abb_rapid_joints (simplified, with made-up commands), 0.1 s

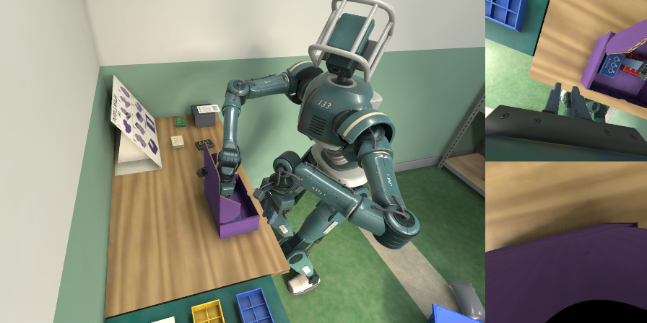R joints 91 -5 -113 69 -91 66 -104, 498 81 23, 17 1 -98, 0 -100 -1, 78. L joints 67 69 -63 126 80 -95 62, 388 285 138, 14 2 -99, 14 -99 0, 21. Torso joints 362. Base. Camera 685 801 832, -28 -73 -63, -95 31 6
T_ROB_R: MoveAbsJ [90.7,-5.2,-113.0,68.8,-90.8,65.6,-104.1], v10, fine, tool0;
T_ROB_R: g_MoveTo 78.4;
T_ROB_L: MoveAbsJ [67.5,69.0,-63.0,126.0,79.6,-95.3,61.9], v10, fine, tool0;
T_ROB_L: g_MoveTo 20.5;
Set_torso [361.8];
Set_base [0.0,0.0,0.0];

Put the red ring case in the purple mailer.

T_ROB_R: g_MoveTo 93.4;
